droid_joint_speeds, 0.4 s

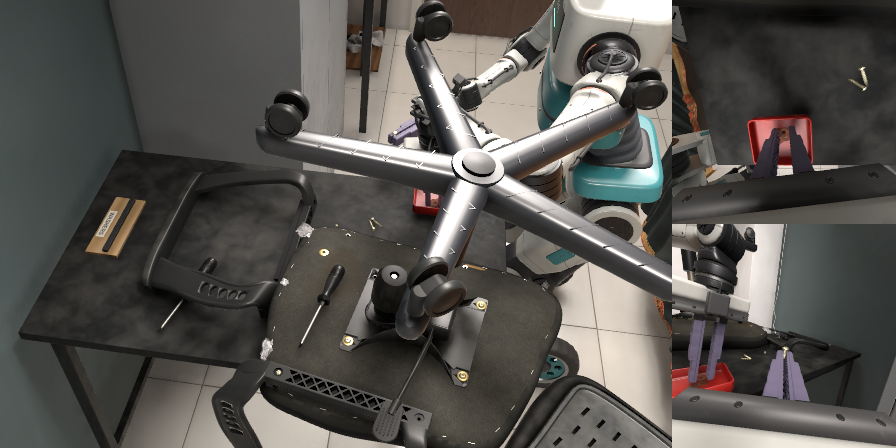R joints 19 15 -62 100 -35 -10 -122, 453 168 827, 59 81 0, 81 -59 0, 4. L joints 78 68 -92 121 85 -83 151, 341 284 763, -12 -3 -99, 99 12 -12, 18. Torso joints 277. Base. Camera 338 1448 1845, 13 -69 -72, -98 -21 2

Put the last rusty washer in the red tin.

[0.00, 0.00, 0.00, 0.00, 0.00, 0.00, 0.00, 1.00, 0.00, -0.01, 0.00, -0.02, 0.02, -0.01, -0.02, 0.75, 0.000, 0.000, 0.000, 0.000]
